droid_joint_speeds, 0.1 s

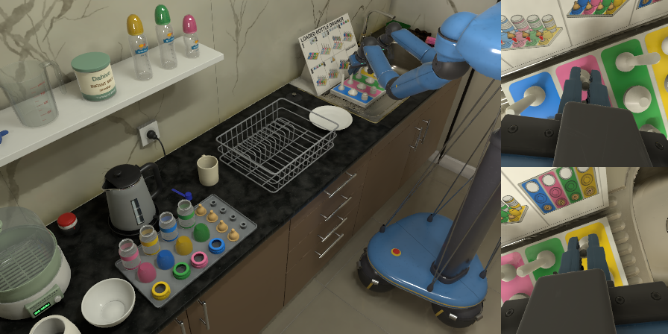R joints -6 45 57 1 -73 -2, 784 -143 91, 48 6 -87, 13 -99 0, 12. L joints -18 40 64 -3 -75 6, 737 10 83, 48 -11 -87, -22 -98 0, 12. Torso joints 671. Base. Camera -701 1406 1152, 66 -36 -66, -49 -87 -1

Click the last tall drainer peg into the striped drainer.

[0.00, 0.00, -0.01, 0.00, 0.01, 0.00, 1.00, 0.00, 0.00, 0.00, 0.00, -0.01, 0.00, 1.00, 0.002, 0.000, 0.000, 0.00]
